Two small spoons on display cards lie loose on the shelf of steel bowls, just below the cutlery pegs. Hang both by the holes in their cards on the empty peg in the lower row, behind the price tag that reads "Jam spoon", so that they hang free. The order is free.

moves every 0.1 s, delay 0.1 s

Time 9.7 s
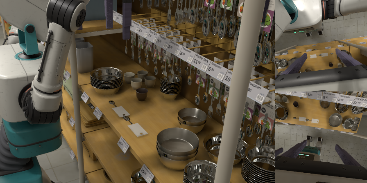C527 R485584518500600500546500411128e455552459 L438592569500600500453500588128e383560607

hold
L501504501500499500500
L503509503500496500500
L508519506500492500500
L512531510500488500500
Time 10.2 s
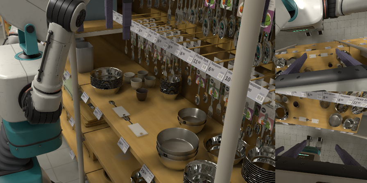C527 R485584518500600500546500411128e455552459 L439595570500600500449500586128e383561608

L515539512500485500500e499507511
L517542513500483500500e499507510
L517543514500482500500e502508510
L517544514500482500460e504508510
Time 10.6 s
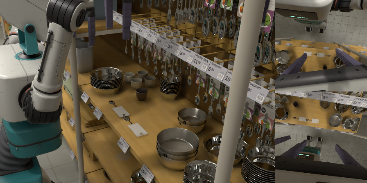C527 R485584518500600500546500411128e455552459 L445612575500600500430500572128e383564612

L517545514500482499460e507510511
L518545514500483499460e512515515
L518544514500483500460e514515514
L518544514500482500480e513511509
